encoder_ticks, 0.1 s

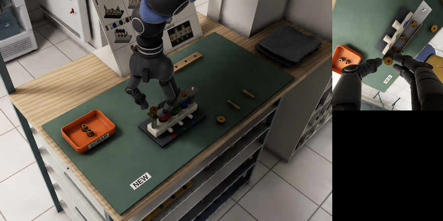R joints 129 5 -130 100 -50 34 -24, 734 61 136, -4 -2 -100, -90 -43 5, 28, tips 0 -26 177, 15 25 178, -15 25 178. Torso joints 605. Base. Camera 297 534 785, 44 -54 -72, -75 -66 4
3512,2109,567,3189,1480,2435,1779,28,0,-26,177,15,25,178,-15,25,178,605,0,0,2048

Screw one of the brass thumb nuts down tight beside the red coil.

3543,2078,519,3198,1541,2446,1499,29,0,-26,177,15,26,178,-15,25,178,606,0,0,2048
